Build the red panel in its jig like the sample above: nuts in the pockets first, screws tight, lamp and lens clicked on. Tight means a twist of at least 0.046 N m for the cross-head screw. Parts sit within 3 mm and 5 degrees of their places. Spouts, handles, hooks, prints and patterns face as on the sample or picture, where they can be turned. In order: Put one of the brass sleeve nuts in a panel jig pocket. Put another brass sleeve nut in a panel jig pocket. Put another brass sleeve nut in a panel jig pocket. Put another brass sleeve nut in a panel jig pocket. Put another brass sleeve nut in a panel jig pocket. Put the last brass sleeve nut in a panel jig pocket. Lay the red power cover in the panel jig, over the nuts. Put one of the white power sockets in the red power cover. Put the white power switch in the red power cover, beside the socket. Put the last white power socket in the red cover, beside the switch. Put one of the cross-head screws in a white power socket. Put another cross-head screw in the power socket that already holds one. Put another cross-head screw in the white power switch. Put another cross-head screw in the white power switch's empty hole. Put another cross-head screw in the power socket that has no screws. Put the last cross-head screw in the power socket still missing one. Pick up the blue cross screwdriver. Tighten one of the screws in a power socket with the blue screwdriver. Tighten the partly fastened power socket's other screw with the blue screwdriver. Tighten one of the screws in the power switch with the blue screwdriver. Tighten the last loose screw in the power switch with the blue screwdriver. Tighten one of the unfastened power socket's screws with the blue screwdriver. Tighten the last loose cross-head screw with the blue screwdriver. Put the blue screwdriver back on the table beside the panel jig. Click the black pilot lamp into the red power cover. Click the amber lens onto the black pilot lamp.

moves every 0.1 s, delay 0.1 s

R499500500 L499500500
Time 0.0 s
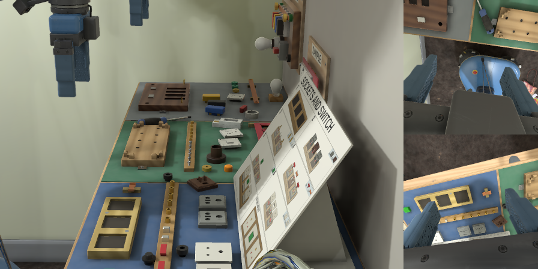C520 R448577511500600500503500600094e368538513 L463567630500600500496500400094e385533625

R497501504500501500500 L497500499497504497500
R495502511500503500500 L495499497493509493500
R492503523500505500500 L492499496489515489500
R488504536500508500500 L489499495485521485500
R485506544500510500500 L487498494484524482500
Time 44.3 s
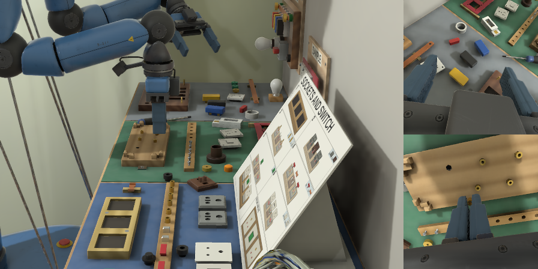C520 R476620575501600501498499600007e398573561 L500595676545557432417500445094e406573675

R486510492
R495507497
hold
R500500500
hold
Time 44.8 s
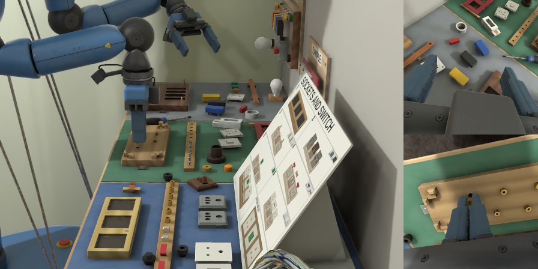C520 R468623570500600500498500600007e389572561 L500595676545557432417500445094e406573675

R500501500
R500504500
R500507501
R499508501
R500506500
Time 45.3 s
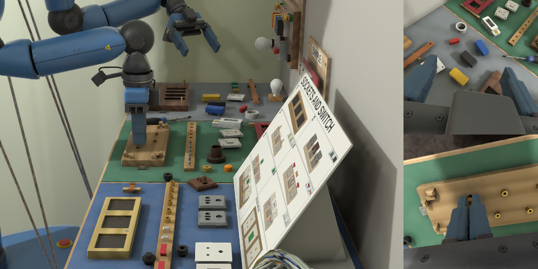C520 R468625570500600500498500600007e389572560 L500595676545557432417500445094e406573675

R500505500
R500505500
R500501500
R500500500
hold
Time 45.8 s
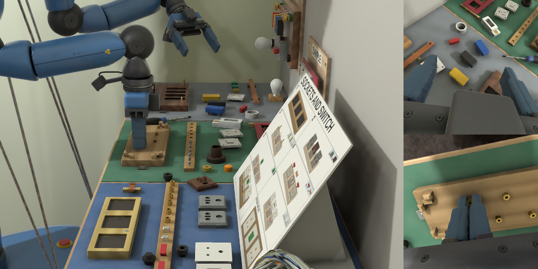C520 R468627570500600500498500600007e389572560 L500595676545557432417500445094e406572675

hold
R500499500500500500510
R500499500500500500507
hold
R500500500
hold
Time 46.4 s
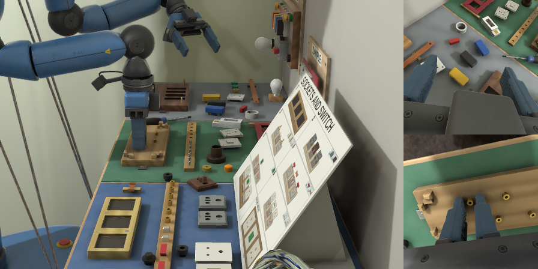C520 R468627570500600500498500600016e389572560 L500595676545557432417500445094e406573675

hold
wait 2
R500490500
R502481501500500500516
R515480504
R529483508500500499500
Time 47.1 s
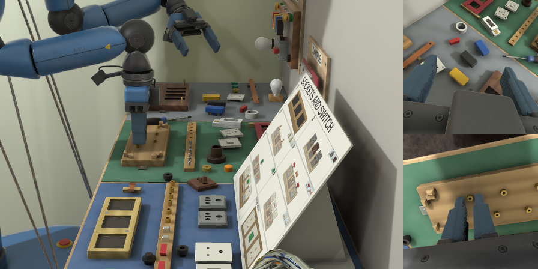C520 R468623571500600500498500600014e389572561 L500595676545557432417500445094e406573675

R540490511
R546497513500500499500
R548500513500500498500
R548500513500500498500
R548499513500499498500
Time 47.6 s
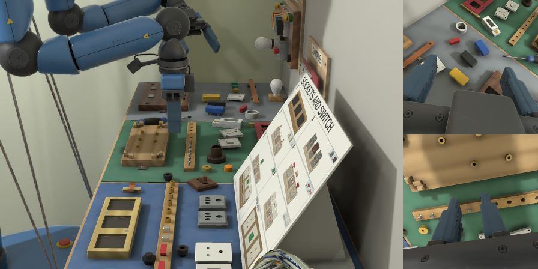C520 R490618577502600500498500600030e411572564 L500595676545557432417500445094e406573675

R548499514500499498500
R548499514500500498500
R547499513500500498500
R547499513500500497500
R548499513
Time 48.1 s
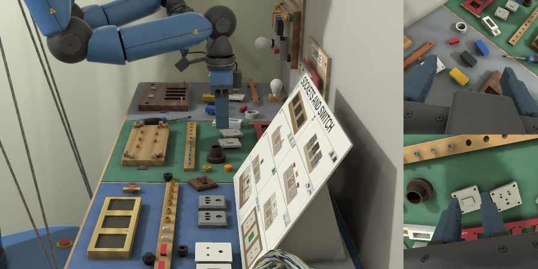C520 R517618585505600500497500600030e436566569 L500595676545557432417500445094e406573675

R546499513500499498500
R543499512500499498500
R532500509500500498500
R520499505
R509499502
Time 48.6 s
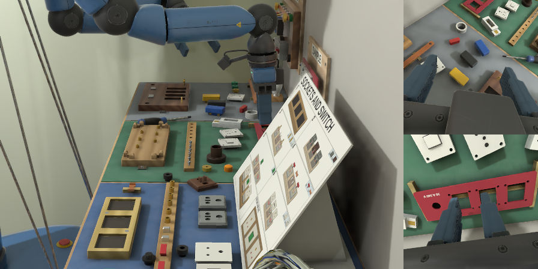C520 R540618593508600500497500600030e458552575 L501595676545557432417500445094e406573675

R503499500
hold
hold
R500507500
R501514500
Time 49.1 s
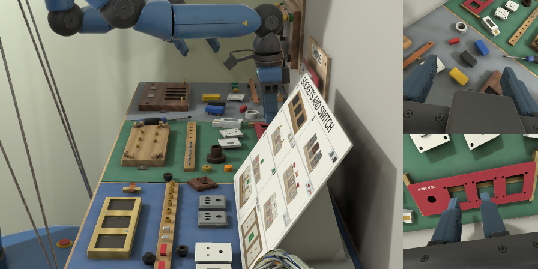C520 R543618593508600500497500600030e460549576 L500595676545557432417500445094e406573675

R503521500500500499500
R503524501
R501518501
R501508500
R500503500
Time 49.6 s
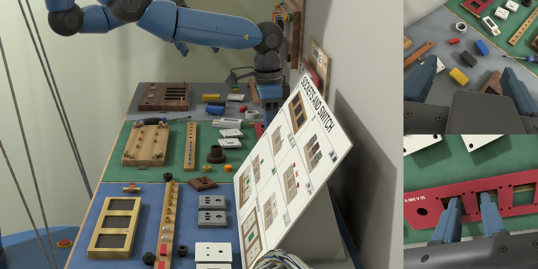C520 R544628593509600500497500600030e464546576 L500595676545557432417500445094e406573675

hold
hold
R500500500500500500479
hold
hold
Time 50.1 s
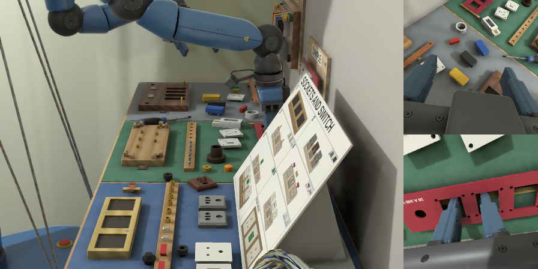C520 R544629593509600500497500600030e464545577 L500595676545557432417500445094e406573675

hold
hold
hold
hold
hold
R500494500
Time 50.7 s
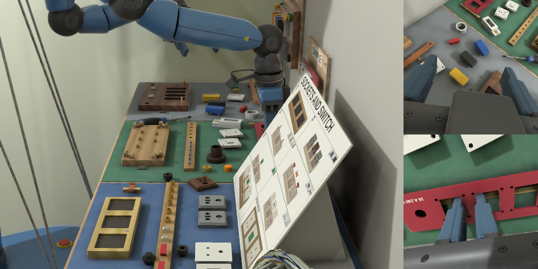C520 R544629593509600500497500600018e464545577 L500595676545557432417500445094e406573675

R500488500
R500480500
R496474499
R481479497
R463489494
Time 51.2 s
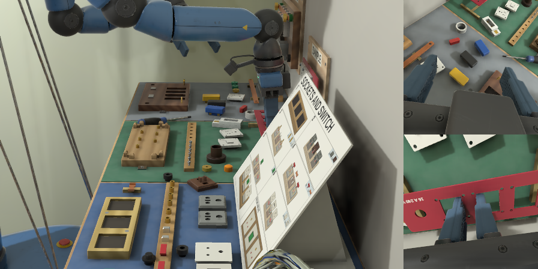C520 R542620593510600500497500600018e461549576 L500595676545557432417500445094e406573675

R451496493
R446499492
R444501492
R444501492500501501500
R444501492
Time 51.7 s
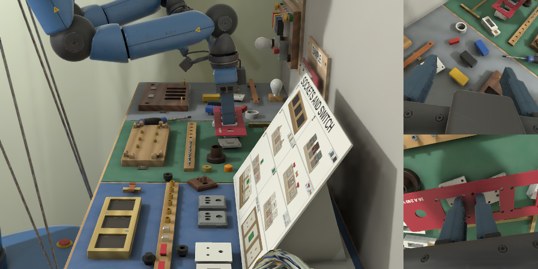C520 R515618588510600500497500600018e435566570 L500595676545557432417500445094e406573675

R445501492
R444501492
R444501492
R446501492
R449502493
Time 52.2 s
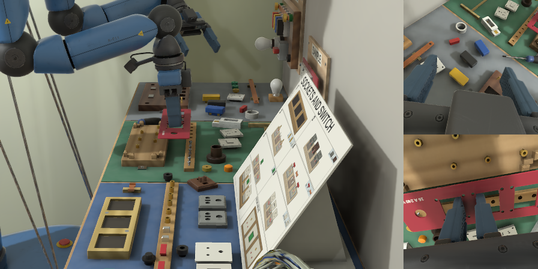C520 R484618583510600500498500600018e405573563 L500595676545557432417500445094e406573675

R465508495
R483514498
R494511499
hold
hold
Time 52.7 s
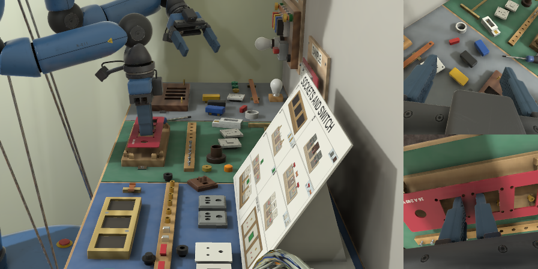C520 R471622581509600500498500600018e390572559 L500595676545557432417500445094e406573675

hold
R500504500
R500508500
R500507500
R500505500500501500500
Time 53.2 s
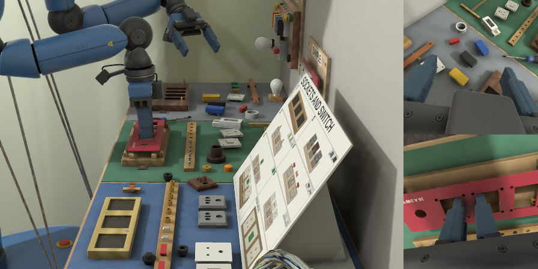C520 R471625581509600500498500600018e389572559 L500595676545557432417500445094e406573675

R500504500
R500503500
R500502500500500500500
hold
R500500500
hold
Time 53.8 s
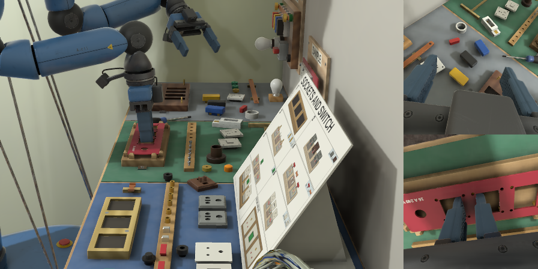C520 R471626581509600500498500600018e389572559 L500595676545557432417500445094e406573675

R500500500500500500510
hold
hold
hold
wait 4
R500490500 L503503500500494506465
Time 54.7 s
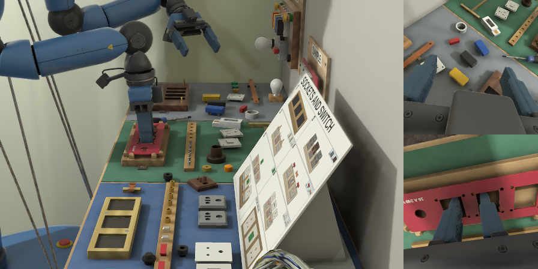C520 R471626581509600500498500600028e389572559 L500595676545557432417500445094e406573675

R499481497 L507506500499487513500
R496479483 L510509500499481519500
R491482467500500501500 L512511501499477523500
R488489456500500502500 L512512501498475524500
R486496450500500503500 L512512501498475524500
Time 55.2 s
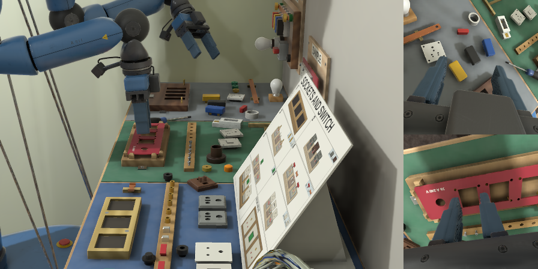C520 R470618573509600500498500600028e387572559 L505599676545568443438478425060e408572675

R486498447500500503500 L512512500499475525500
R486498447499500503500 L512512500499474524500
R486498447499500503500 L512512501499472523500
R486499447 L512511501500471521500
R486499447499500502500 L512511501501470519500
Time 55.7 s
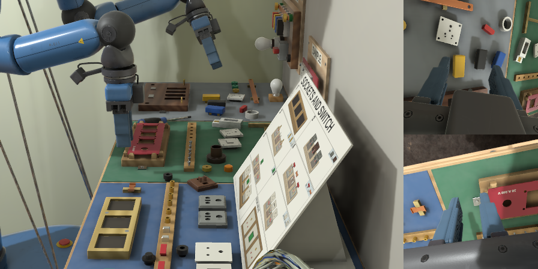C520 R463616545504600501498499600028e385572567 L511606677534585460497459409059e417571676

R486498450499500503500 L511511501502469518500
R490499461 L511511501503468516500
R494499474499500502500 L512510501504468514500
R496499487 L512510501505468514500
L511510501506467513500
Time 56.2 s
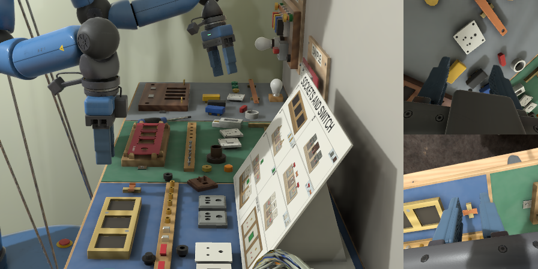C520 R457616522501600501498499600028e393573567 L518612677522596480560471426059e427568675

L510510501506467513500
R500500501500500500500 L510510501506468512500
L508508500505474510500
L505505500503481508500
L503502500502489504500
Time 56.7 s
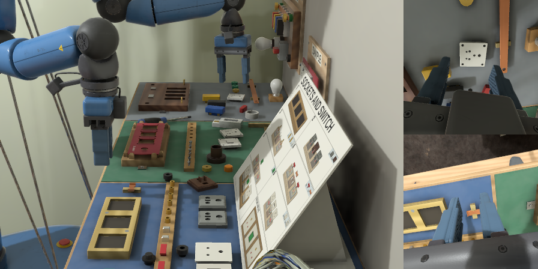C520 R457616521500600500498500600028e394573567 L524618678504600498596496472059e442562673

R500500500 L501500500
hold
hold
hold
hold
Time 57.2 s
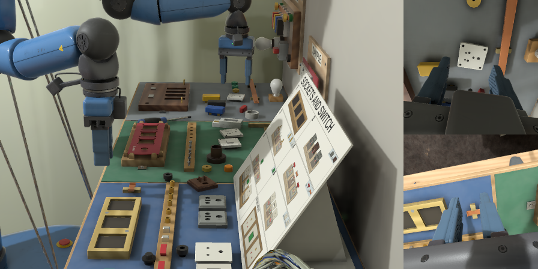C520 R457616521500600500498500600028e394573567 L524618678500600500598500481059e445560673

L501500500
hold
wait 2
L500503499
L500508499
L500514499
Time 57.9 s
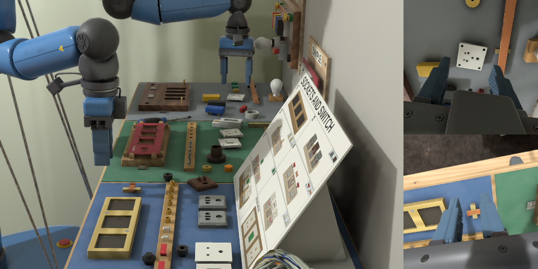C520 R457616521500600500498500600028e394573567 L525619678500600500598500481059e445560673

L501518499499499500500
L500516499
L500511500
L500508500
L500505500
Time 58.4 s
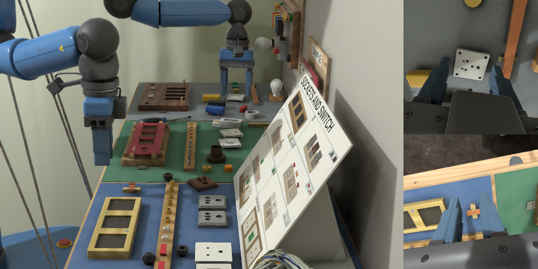C520 R457616521500600500498500600028e394573567 L525627677500600499598500482059e446560673

L500503500
hold
hold
L500499500500500500479
hold
hold
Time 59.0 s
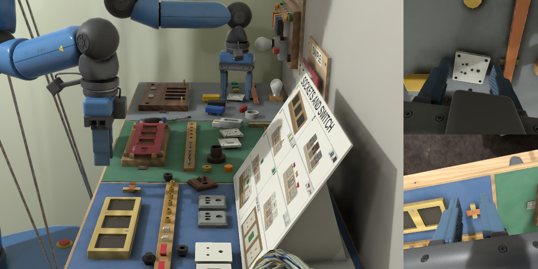C520 R457616521500600500498500600028e394573567 L525629677500600499598500482059e446559673

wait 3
L500500500500500500492
hold
hold
L500495500
L499488500
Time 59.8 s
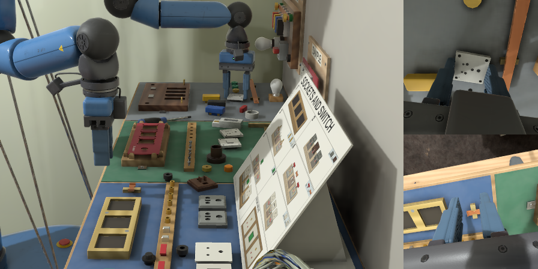C520 R457616521500600500498500600028e394573567 L525629677500600499598500482045e446559673

L499479500
L498474497
L489479484500499500500
L478488470501498500500
L472495462501497500500
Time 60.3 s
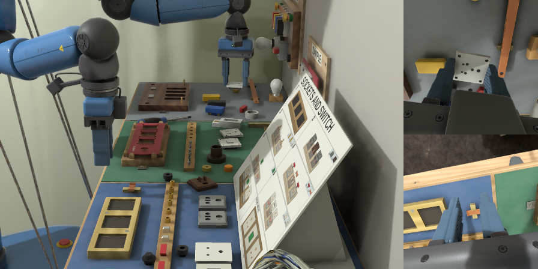C520 R457616521500600500498500600028e394573567 L523618674500600499598500482045e443561671

L469499458500497500500
L468500457499496501500
L469500457499496501500
L469500457500497500500
L468500456500497500500
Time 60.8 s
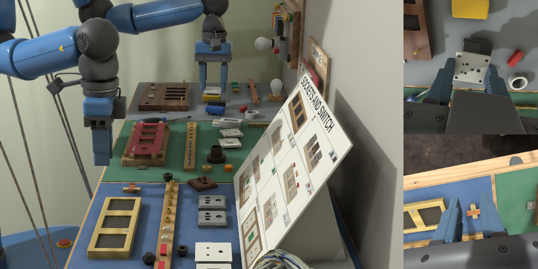C520 R457616521500600500498500600028e394573567 L507617651500600500599500489045e429568664

L469500457499497501500
L469500457499497501500
L469500457500497500500
L469500457500497500500
L469500457499497500500
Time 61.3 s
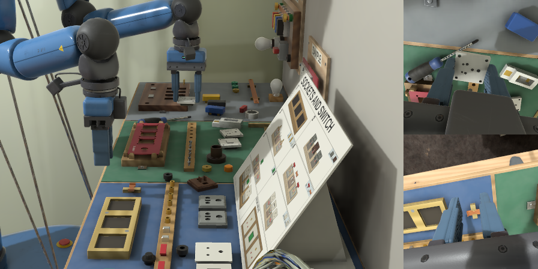C520 R457616521500600500498500600028e394573567 L490617626500600501600500494045e418570660

L469500457499497500500
L470500458500496501500
L472501461500497501500
L480505472499498500500
L490508485
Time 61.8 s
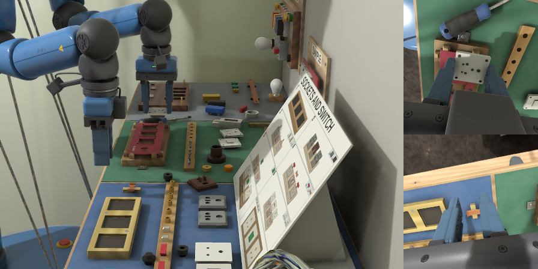C520 R457616521500600500498500600028e394573567 L474617603500600501600500501045e415570655

L496506494
hold
hold
hold
L500504500
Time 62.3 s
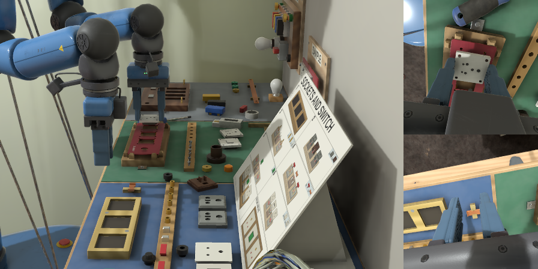C520 R457616521500600500498500600028e394573567 L471620599500600500600500502045e414570654

L500508500500500501500
L500509500
L501507500
L500506500
L500504500
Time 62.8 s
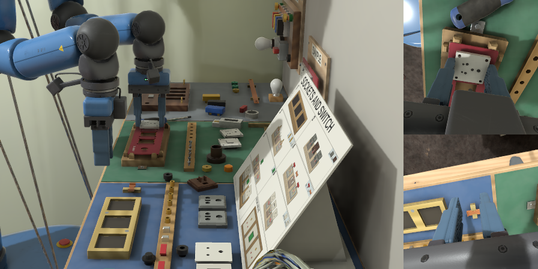C520 R457616521500600500498500600028e394573567 L471624599499600500600501502045e414570654

hold
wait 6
L499501500500500500510
L499501500500500500509
hold
hold
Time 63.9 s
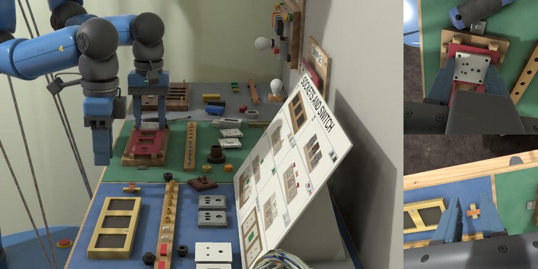C520 R457616521500600500498500600028e394573567 L471625598500600499600500502045e414570654

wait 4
L500500500
hold
hold
hold
R506500505500504500531 L500490500
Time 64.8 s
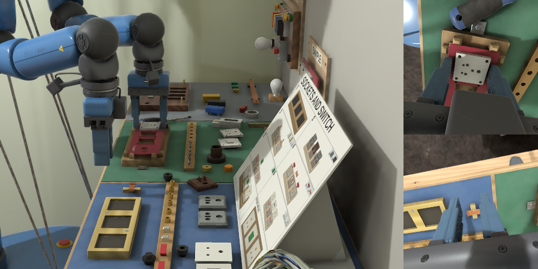C520 R457616521500600500498500600028e394573567 L471625598500600500600500502054e414570654

R513500512500508500500 L498481503
R522501522500514500500 L490482515500500496500
R531501530500520500500 L480487529500500492500
R535501534500523500500 L474492539500500490500
R536501535500524499500 L471495543500500490500
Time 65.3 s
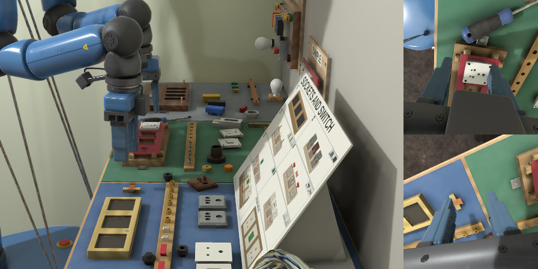C520 R468616532500600500524500597053e396573564 L465617607508600500600492502054e407572661

R537501535500524499500 L471497543501500490500
R538502536500524500500 L473497540501500490500
R538502536501524500500 L479498530500500492500
R537501535501524499500 L487498519500499495500
R537501535500525499500 L494499509
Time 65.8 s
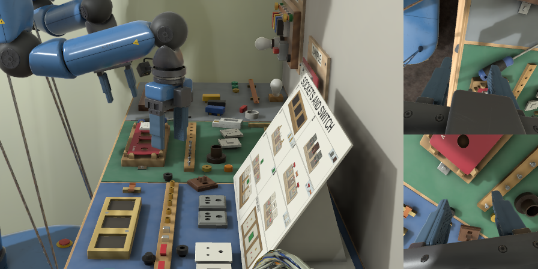C520 R488617552500600500564500576059e408573561 L450615627525597500597475502054e385571685

R538502535500525499500
R538502535501524499500
R537501535501524500500 L500500500
R536501534500523500500
R534501532500521499500
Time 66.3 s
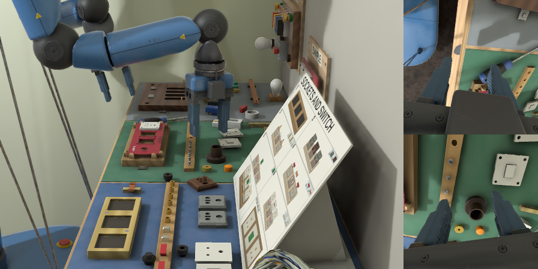C520 R508618572500600500592500539059e427569564 L450615628526597501597474502054e383570687

R526501524501517499500
R516500515501511499500 L500500500
R507500507500505499500
hold
hold
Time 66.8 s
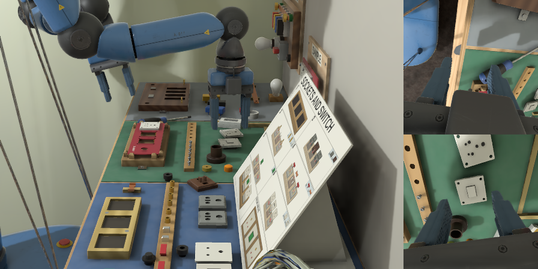C520 R518619582500600500598500517059e439564569 L450615628526597501597474502054e383570687

R500503500
R501507501
R501513501500499500500
R501517502
R500516501500499500500
